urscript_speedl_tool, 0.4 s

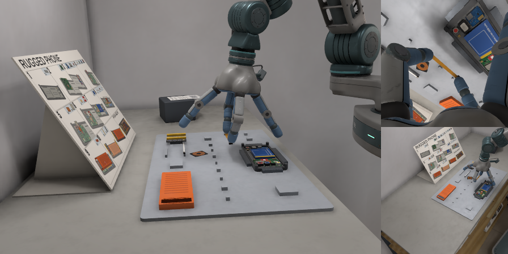R 85 220 828, -17 99 1, 5 2 -100, 60, tips 0 -39 157, 117 0 145, 0 40 157, -112 0 147. Camera 286, -1 24 97, 100 4 0

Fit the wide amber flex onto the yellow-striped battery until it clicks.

speedl(in_tool([0.199, 0.046, -0.004, -0.03, 0.00, 0.03]), a=5)
rq_move(184)
set_thumb([0.000, 0.000, 0.000])
set_index([0.000, 0.000, 0.000])
set_middle([0.000, 0.000, 0.000])
set_ring([0.000, 0.000, 0.000])
